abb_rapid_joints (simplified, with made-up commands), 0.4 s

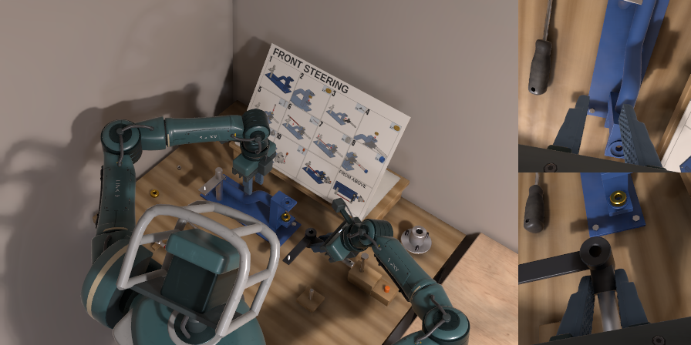R joints 93 26 -104 86 -60 45 -43, 505 28 97, 1 64 -77, 100 -2 -1, 22. L joints 108 44 -105 89 -77 88 131, 509 237 165, 0 0 -100, 100 -4 0, 33. Torso joints 376. Base. Camera -409 -438 1533, 53 38 -76, 61 -80 2
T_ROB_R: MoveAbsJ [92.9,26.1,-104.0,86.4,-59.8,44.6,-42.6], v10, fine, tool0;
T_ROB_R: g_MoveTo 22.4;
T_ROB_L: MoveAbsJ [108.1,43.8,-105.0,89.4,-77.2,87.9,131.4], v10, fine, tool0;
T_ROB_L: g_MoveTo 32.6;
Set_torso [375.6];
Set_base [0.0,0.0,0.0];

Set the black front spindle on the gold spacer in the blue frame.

T_ROB_R: MoveAbsJ [89.4,13.3,-101.0,68.8,-58.0,47.9,-46.5], v200, fine, tool0;
T_ROB_R: g_MoveTo 0.0;
T_ROB_L: MoveAbsJ [108.1,43.8,-105.0,89.5,-77.2,87.9,131.4], v10, fine, tool0;
